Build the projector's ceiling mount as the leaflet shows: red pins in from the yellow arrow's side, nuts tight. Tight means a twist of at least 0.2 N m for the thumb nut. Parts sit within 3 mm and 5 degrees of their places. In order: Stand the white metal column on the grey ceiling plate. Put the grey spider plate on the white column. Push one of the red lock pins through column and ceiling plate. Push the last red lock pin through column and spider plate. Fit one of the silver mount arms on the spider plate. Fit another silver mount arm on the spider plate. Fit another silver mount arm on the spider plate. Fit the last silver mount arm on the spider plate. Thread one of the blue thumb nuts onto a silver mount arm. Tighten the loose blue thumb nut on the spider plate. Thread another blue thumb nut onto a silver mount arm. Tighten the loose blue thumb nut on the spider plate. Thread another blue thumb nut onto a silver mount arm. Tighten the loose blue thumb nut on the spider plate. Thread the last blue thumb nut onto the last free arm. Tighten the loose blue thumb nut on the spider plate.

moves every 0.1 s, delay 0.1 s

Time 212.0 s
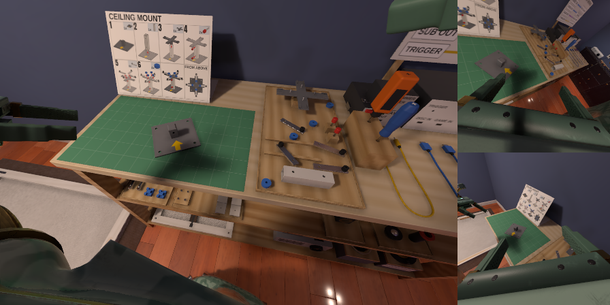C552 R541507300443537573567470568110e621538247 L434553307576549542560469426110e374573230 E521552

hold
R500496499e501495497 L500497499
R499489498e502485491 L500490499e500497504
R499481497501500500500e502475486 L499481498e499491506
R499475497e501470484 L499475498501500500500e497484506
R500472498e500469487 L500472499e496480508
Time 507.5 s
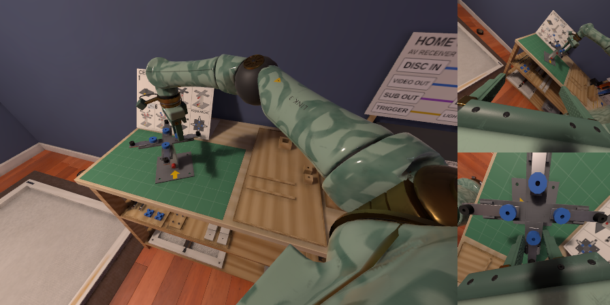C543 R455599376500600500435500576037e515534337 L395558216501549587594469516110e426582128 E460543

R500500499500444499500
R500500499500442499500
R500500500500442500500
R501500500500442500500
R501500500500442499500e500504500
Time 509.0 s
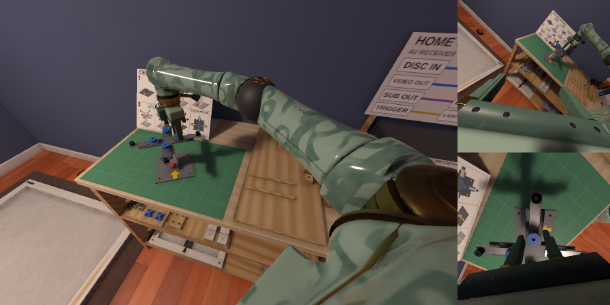C543 R455599376501600500569500427037e516545338 L395558216501549587594469516110e426582128 E460543

R500500500500442500500
R500500500500442500500e500503499
R500499500501442500500
R500499500501442500500
R501500500500442499500
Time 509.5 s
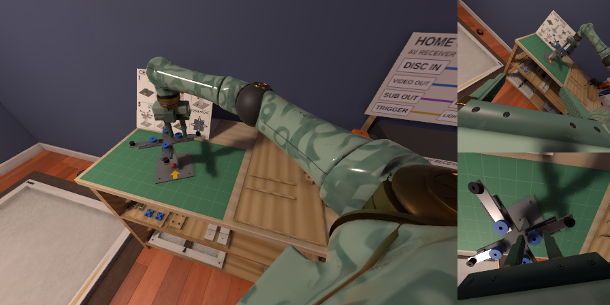C543 R455599376500600500594500535037e516548337 L395558216501549587594469516110e426582128 E460543

R500500500500448499500
R500500499500456500463
R500500499500471500500
R501499500500488500500
R500499500
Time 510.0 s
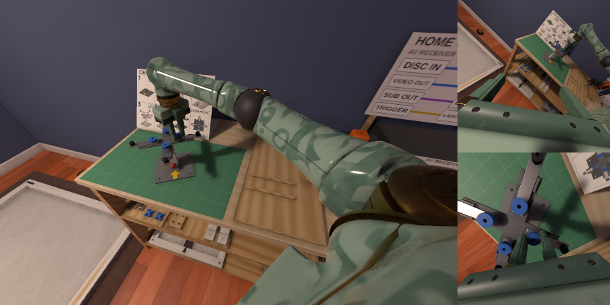C543 R455599376500600500561500579026e515550337 L395558216501549587594469516110e426582127 E460543

hold
R500499500501509500500
R500499500500523500500
R500499500500539501500e502494502
R500499500500551501500
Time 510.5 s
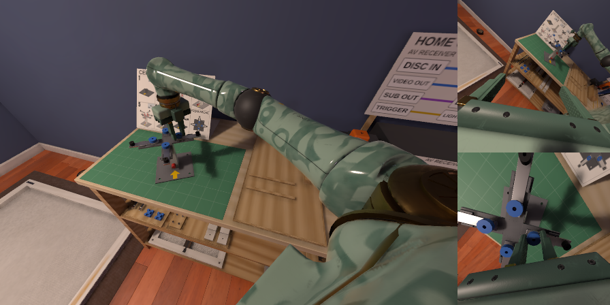C543 R455599376500600500588499548026e515549337 L395558216501549587594469516110e426582128 E460543

R501499500500556501500
R500499500500558501500
R500499500500558500500
R500499500500558500500
R500499500500558501500e503492501
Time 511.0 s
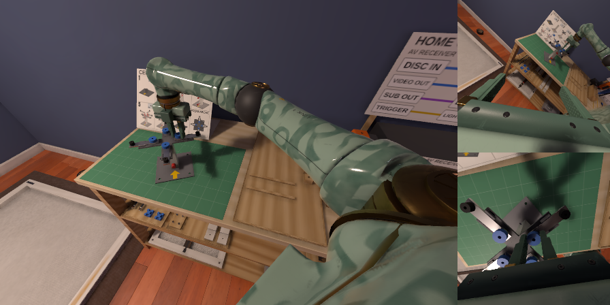C543 R455599376501600500590499456026e515547337 L395558216501549587594469516110e426582128 E460543

R500499500501558501500
R500499500501558501500
R500500500500558501500
R500500500500559501500
R500500500500559501500e500492501
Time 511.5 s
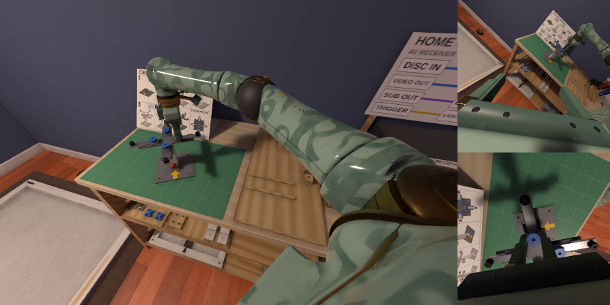C543 R455599376500600500504500400026e516543338 L395558216501549587594469516110e426582128 E460543

R500500500500558501500
R500500500500558500500
R500500501501558500500
R501500501501558500500
R501500500501558501500
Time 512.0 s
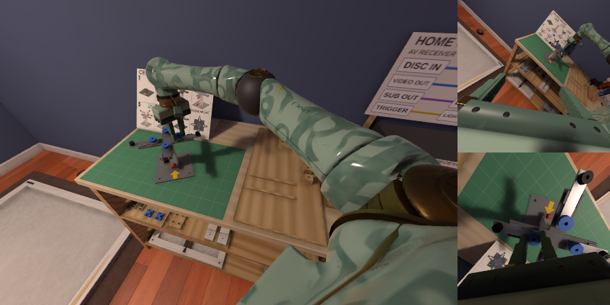C543 R455599376500600500415500448026e516540338 L395558216501549587594469516110e426582128 E460543

R501500500500558501500e501490500
R501500501500558500500
R500500501500558500500
R500500501501558500500
R500500500501558500500
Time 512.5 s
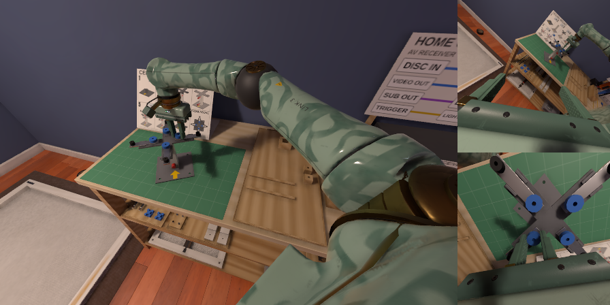C543 R455599376500600500413500550026e515536337 L395558216501549587594469516110e426582128 E460543

R501500500501553500500
R501500500500544500500e498492498
R500500501500529500500
R500499501501513500500
hold
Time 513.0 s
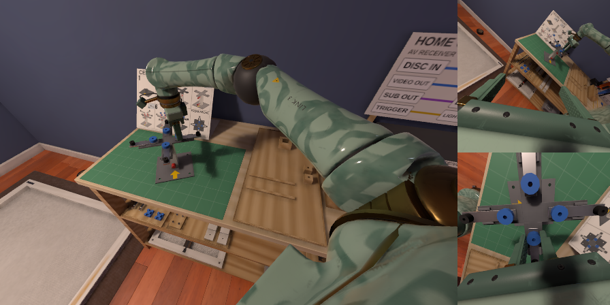C543 R455599376501600500462500593026e514533336 L395558216501549587594469516110e426582128 E460543

hold
R501500500500500500511
hold
hold
R500499500
R500499500501496501500
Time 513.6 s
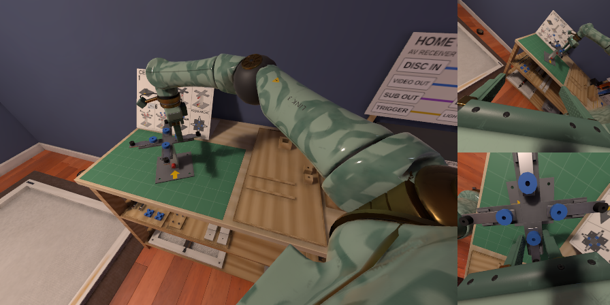C543 R455599376501600500463500593037e514533336 L395558216501549587594469516110e426582127 E460543

R500499500500483500500
R500499500500469500500
R500500499500455500500
R500500500500446500500
R500500499500443499500
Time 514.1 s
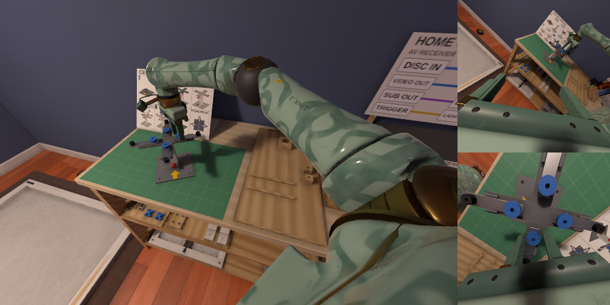C543 R455599376500600500421500562037e516536337 L395558216501549587594469516110e426582128 E461543

R500500499500442499500
R500500500500442500500e501504501
R501499500500442500500
R501499500500442499500
R500500500500442499500
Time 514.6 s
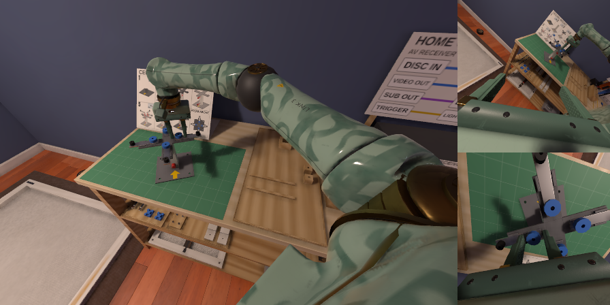C543 R455599376500600500408500461037e516539338 L395558216501549587594469516110e426582127 E460543

R500500499500442500500
R500500499500442500500
R501500500501442500500e501504501
R500500500501442499500
R500499500500442499500
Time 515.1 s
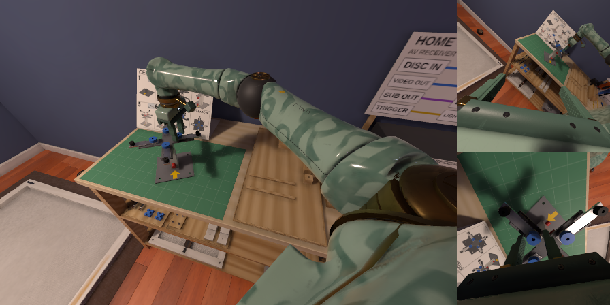C543 R455599376500600501500501400037e516543338 L395558216501549587594469516110e426582128 E460543

R500500499500442499500
R500500500500442500500
R500499500500442500500
R500499500500442500500e500503500
R500500500501442500500
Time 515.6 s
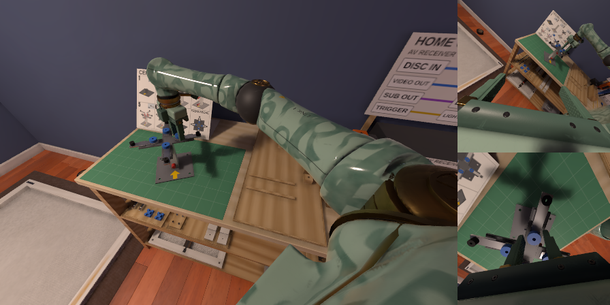C543 R455599376500600500588500452037e516546338 L395558216501549587594469516110e426582128 E460543

R501500500501442500500
R501499500500442499500
R500499499500442499500
R500500499500444500500
R500500500500452500500
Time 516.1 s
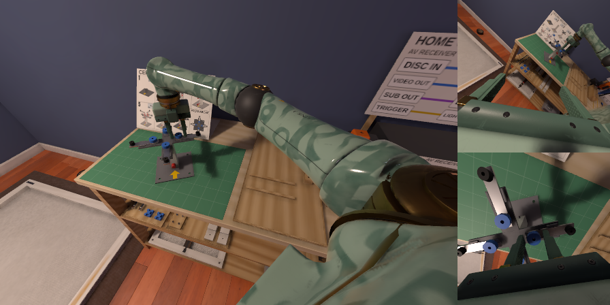C543 R455599376500600500585500553037e516549337 L395558216501549587594469516110e426582128 E460543

R501500500501463500463e500501501
R500499500501479500500
R500499500
hold
R500499499500504500500
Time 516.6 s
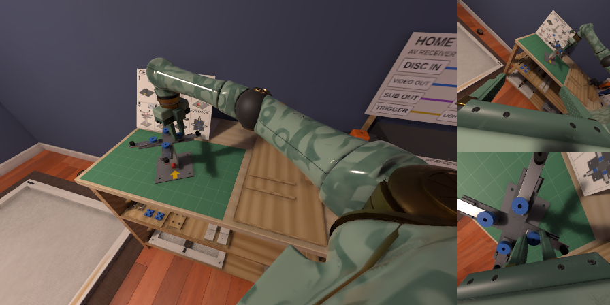C543 R455599376500600501561499579024e516550337 L395558216501549587594469516110e426582128 E460543

R500499500500517500500
R500499500500531500500
R500499500500545501500
R501499500500554501500
R501500500500557501500
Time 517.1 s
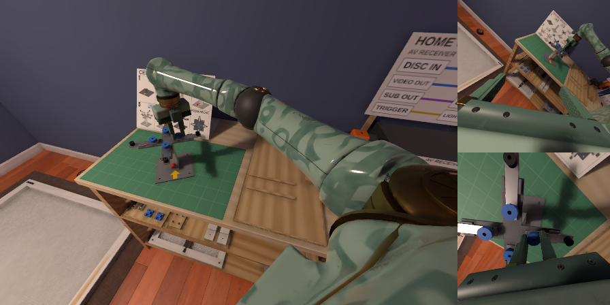C543 R455599376500600500596500528024e516549337 L395558216501549587594469516110e426582127 E460543

R500499500500558501500e501492501
R500499499500558500500
R500499500500558501500
R500499500500558501500
R500499500500558501500
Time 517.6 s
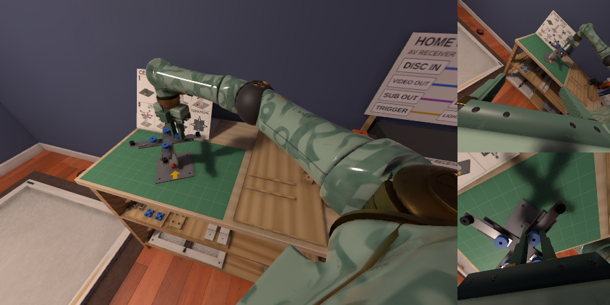C543 R455600376501600501578500438024e516546338 L395558216501549587594469516110e426582128 E460543

R500499500500558501500
R500499500500558501500e501492501
R500499500500559501500
R500500500501559501500
R500500500501558501500
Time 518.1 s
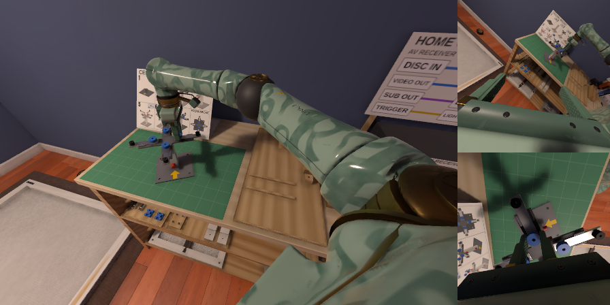C543 R455599376501600500483500402024e516542338 L395558216501549587594469516110e426582128 E460543

R500500501501558501500
R500500501500558501500e499492500
R501500501501558501500
R501500501501558500500
R501500501500558500500
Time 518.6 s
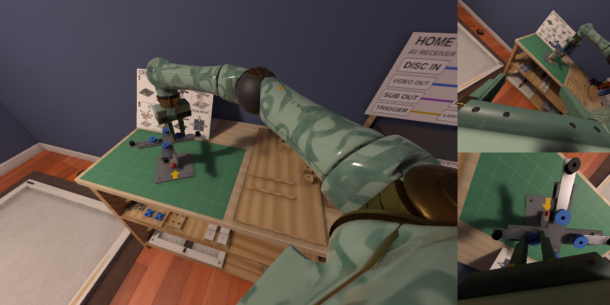C543 R455599376500600500405500467024e516539338 L395558216501549587594469516110e426582128 E460543

R500500501500558500500
R501500500501558500500e498491499
R501500500501558500500
R501500500500556500500
R500500500500549501500
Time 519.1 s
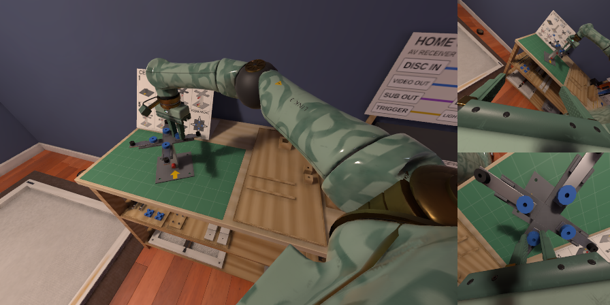C543 R455600376500600500426500567024e515535337 L395558216501549587594469516110e426582128 E460543

R500500500501538500500
R500499500501521500500
hold
hold
hold
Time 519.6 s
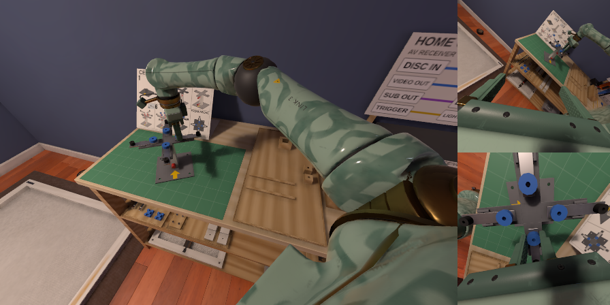C543 R455600376501600500462500593024e515534337 L395558216501549587594469516110e426582128 E460543

hold
hold
R501499501
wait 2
R500499500500500500513
hold
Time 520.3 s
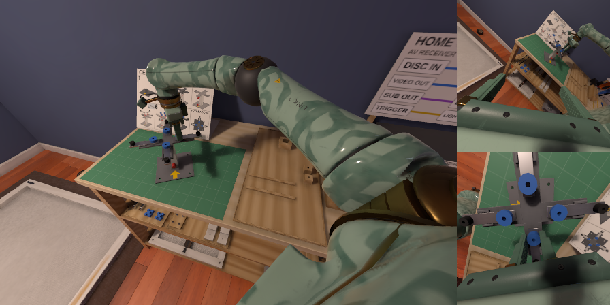C543 R455599376500600500462500593037e515534337 L395558216501549587594469516110e426582127 E460543

hold
hold
hold
R501500500500491500500
R501500500500477500500
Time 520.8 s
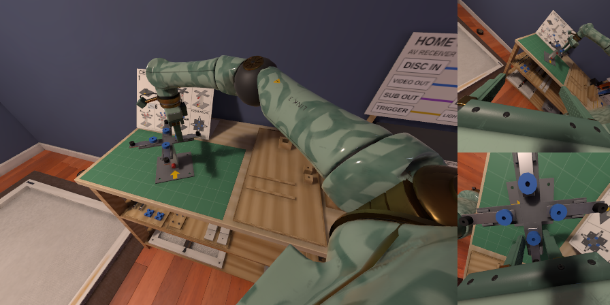C543 R455599376500600500458500591037e515535337 L395558216501549587594469516110e426582128 E460543

R501500500500461500500e501501501
R500499500500450500500
R499499499500444500500
R500500499500442500500
R501500500500442499500
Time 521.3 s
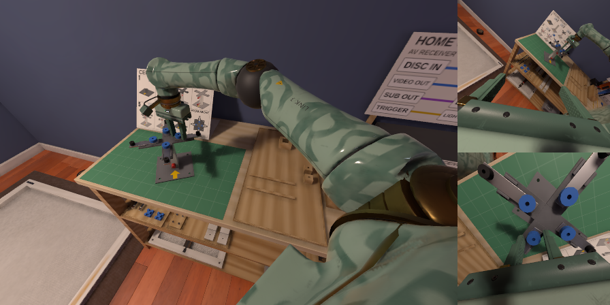C543 R455599376500600500401500513037e516537337 L395558216501549587594469516110e426582128 E460543

R501500500500442499500
R500499500500442500500
R500500500500442500500e501504500
R500500500501442500500
R500500499500442499500
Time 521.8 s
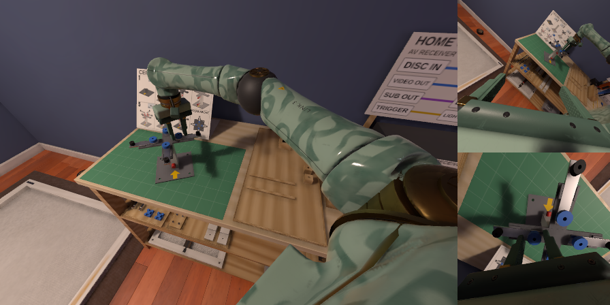C543 R455599376500600500440500420037e516541338 L395558216501549587594469516110e426582128 E460543

R501500499500442499500
R500499499500442500500
R500499500500442500500
R500499500501442499500e498503500
R500500500501442499500
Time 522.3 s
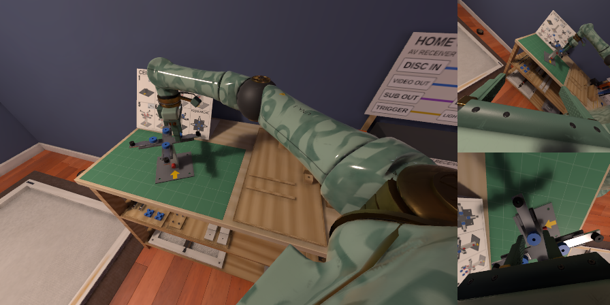C543 R455599376500600500532500405037e516544338 L395558216501549587594469516110e426582127 E460543

R500499500500442500500
R500500500500442500500
R500500500500442500500
R500500499500442499500
R501500500501442500500e501503501
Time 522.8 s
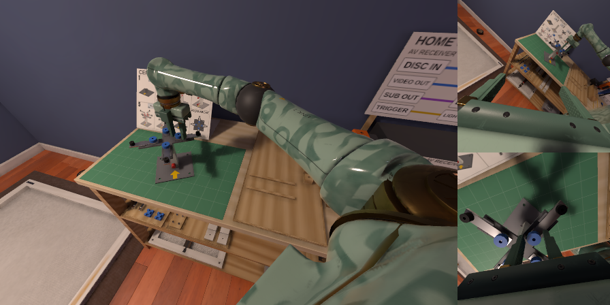C543 R455599376501600500598499482037e516547337 L395558216501549587594469516110e426582127 E460543

R501500500501442500500
R501499500500442500500
R499499499500447499500
R500500500500456500463
R500500500500471500500
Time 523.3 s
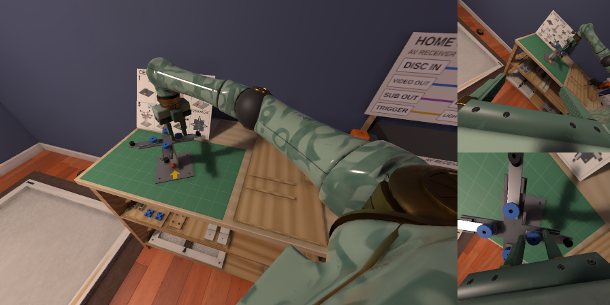C543 R455600376500600500565500576037e516550337 L395558216501549587594469516110e426582128 E461543

R501499500500488500500
hold
R500500499500500500500
R500500500
hold
hold
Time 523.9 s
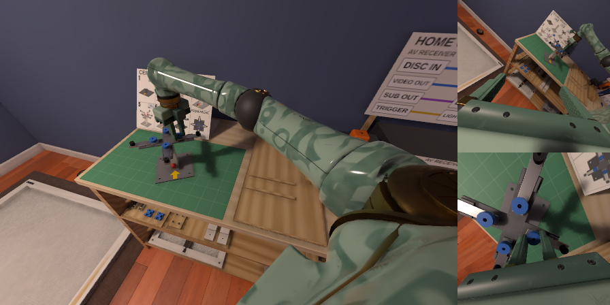C543 R455599376500600500561500579025e515550337 L395558216501549587594469516110e426582128 E460543

hold
R500500500500503500500
R500500500500515500500
R500500500500529500500
R500500500500544500500
R500500500500553501500e503493502
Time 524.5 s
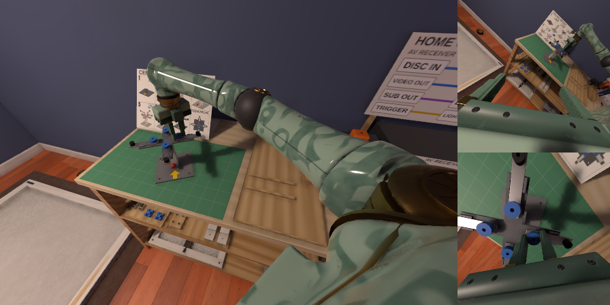C543 R455599376501600500592499540025e515549337 L395558216501549587594469516110e426582128 E460543

R500500500500557501500
R500500500500558501500
R500500500500558500500
R500500500500558500500
R500500500501558500500
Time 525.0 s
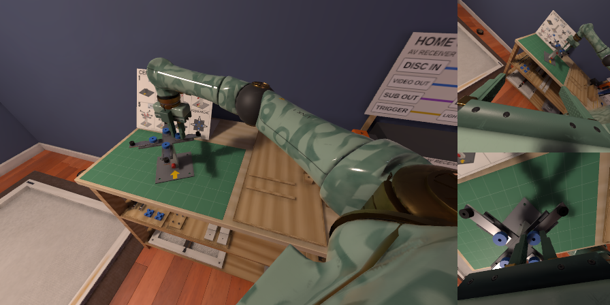C543 R455599376501600500586499448025e516546337 L395558216501549587594469516110e426582128 E460543

R500500500501558501500e503492502
R500500500500559501500
R501500501500559501500
R500500501500558501500
R500500500501558500500
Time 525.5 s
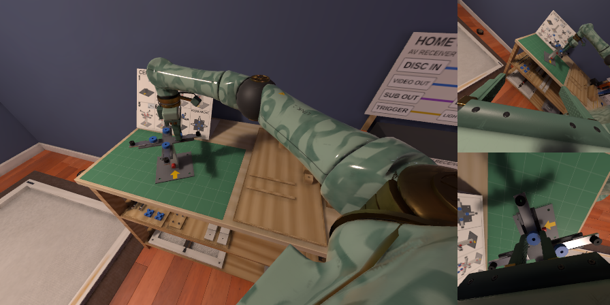C543 R455599376500600500485500401025e516543338 L395558216501549587594469516110e426582128 E460543

R500500500501558500500
R500500501501557501500e500492501
R501500501500549501500
R501500500500540500500
R501500500500534500500
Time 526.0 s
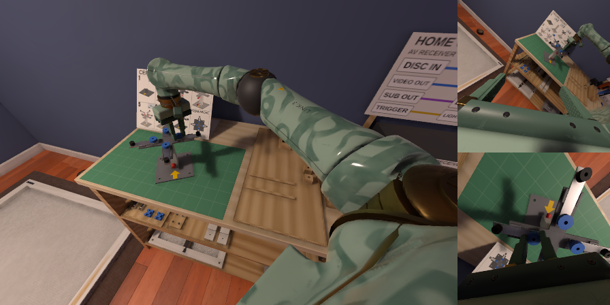C543 R455599376500600500417500444025e516540338 L395558216501549587594469516110e426582128 E460543

R500500500501530500500
R501500500501527500500
R501500500500524500500
R500500501500522500500
R500500501500520500500
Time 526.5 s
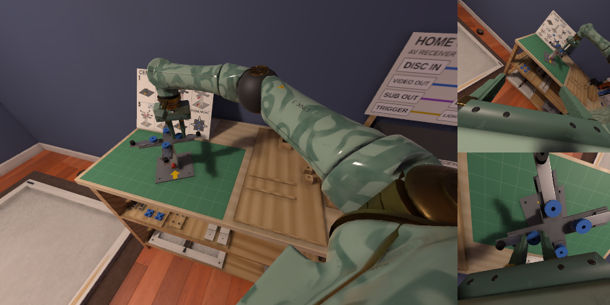C543 R455599376500600500400500493025e516539338 L395558216501549587594469516110e426582128 E460543

R500500500500518500500
R500500500501517500500
R500500501501516500500e499494499
R501500501500515500500
R500500501500514500500
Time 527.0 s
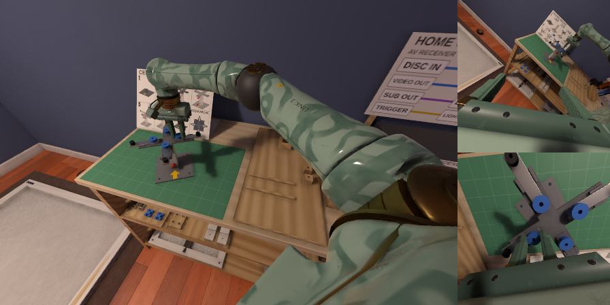C543 R455599376501600500402501520025e515537337 L395558216501549587594469516110e426582128 E460543

R500500501501514500500
R500500501501511501500
R500500502501507501500
R500500502501505500500
R500500502501505500500
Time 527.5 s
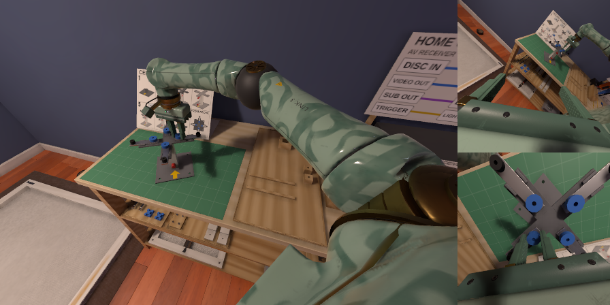C543 R455599376501600500406501535025e515537337 L395558216501549587594469516110e426582128 E460543

R500500502501505501500
R500500500500498500500
R500500500500497500500
hold
hold
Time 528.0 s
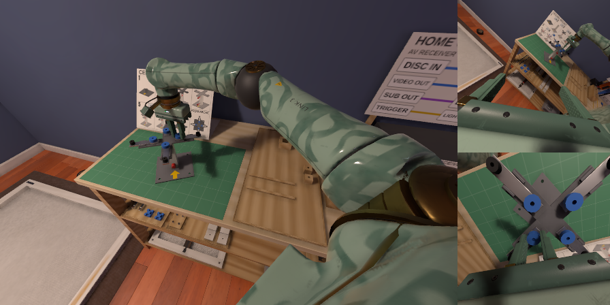C543 R455599376501600500407501536025e515537337 L395558216501549587594469516110e426582128 E460543

hold
R500500500500504500500
R500500500500509500500
R500500500500512500500
R500500501500512500500
R500500501500509500500
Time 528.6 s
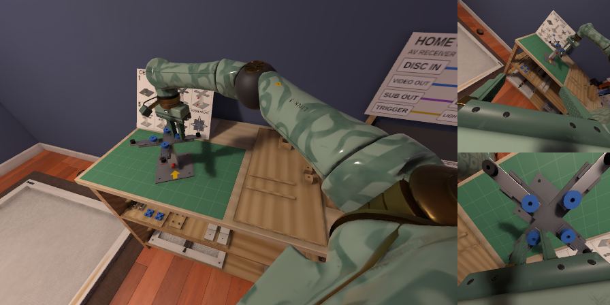C543 R455599375501600499412501548025e515537337 L395558216501549587594469516110e426582128 E460543

hold
hold
R500500501500496501500
R500500501500491501500
R500500500500493500500
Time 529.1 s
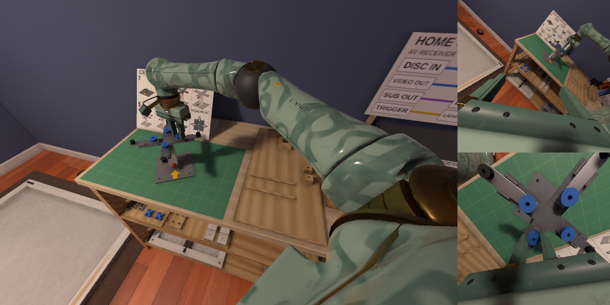C543 R455599376501600499410501544025e515537337 L395558216501549587594469516110e426582127 E460543

hold
hold
hold
hold
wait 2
R501500500500499500514
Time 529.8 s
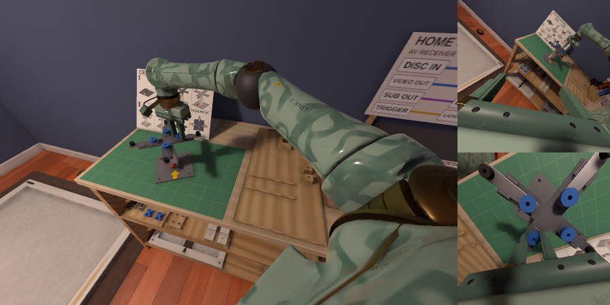C543 R455599376501600500410501543026e515537337 L395558216501549587594469516110e426582128 E460543

hold
hold
hold
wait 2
R500494499
R501488498
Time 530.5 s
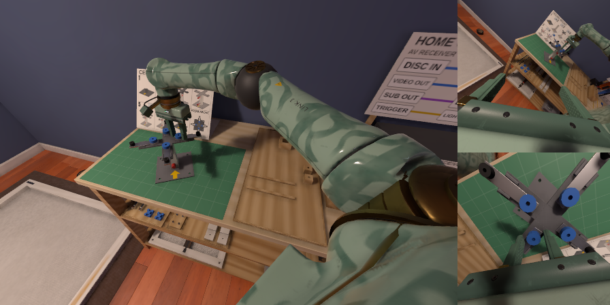C543 R455598375501600500409501542039e515536337 L395558216501549587594469516110e426582127 E460543

R505480495501498501500
R510475491502495502508
R518482485506486504500
R524492479510478506500
R527499476513471507509
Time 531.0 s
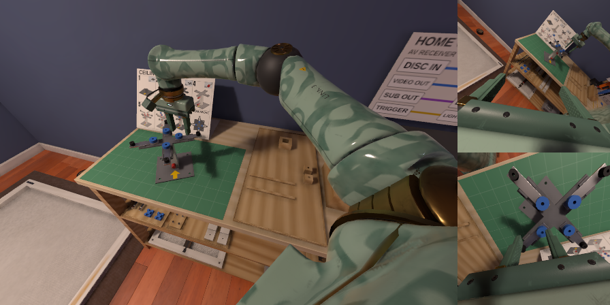C543 R462590370495599509403493524047e533529342 L395558216501549587594469516110e426582128 E460543

R528502475516467506500
R528504474518465505504e555505502
R528504474520466503500
R527504475519469501500
R525504476517475500500
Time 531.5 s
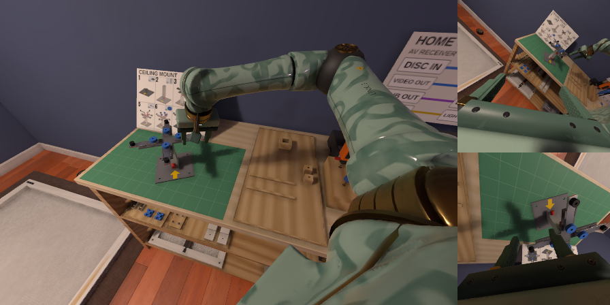C543 R477591355473590534410489457060e561532342 L395557216501549587594469516110e426582128 E460543

R520503481512483499500
R514502487507490499500
R508502493504495499500
R503501497
hold
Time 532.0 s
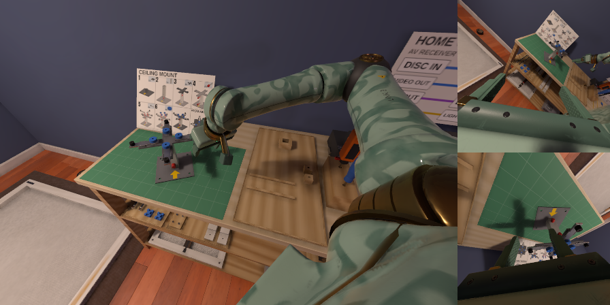C543 R482592350469586540417496444060e570535340 L395557216501549587594469516110e426582128 E460543

hold
hold
hold
hold
hold
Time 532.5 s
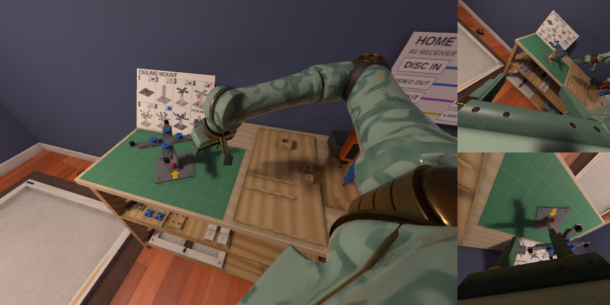C543 R482592350469587539417496444060e570535340 L395557216501549587594469516110e426582128 E460543

hold
hold
hold
hold
hold
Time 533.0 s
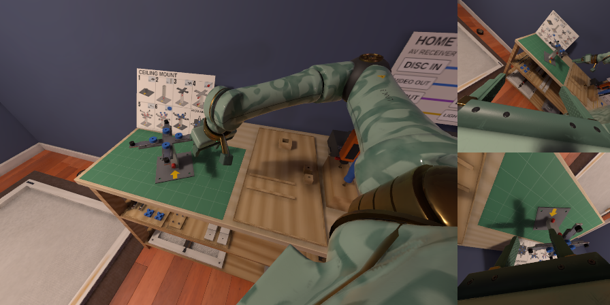C543 R482592350469587539417496444060e570535340 L395557216501549587594469516110e426582128 E460543

done
